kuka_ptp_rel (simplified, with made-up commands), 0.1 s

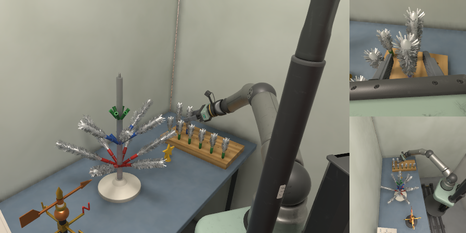R joints 22 71 11 56 65 51 -114, 815 -52 101, 55 67 -50, 78 -63 1, 58. Torso joints 547. Base. Camera -441 520 787, 83 -33 -45, -33 -94 8

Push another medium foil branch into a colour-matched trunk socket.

PTP_REL {A1 -0.31, A2 0.49, A3 -0.01, A4 -0.72, A5 -0.09, A6 -0.09, A7 0.30}
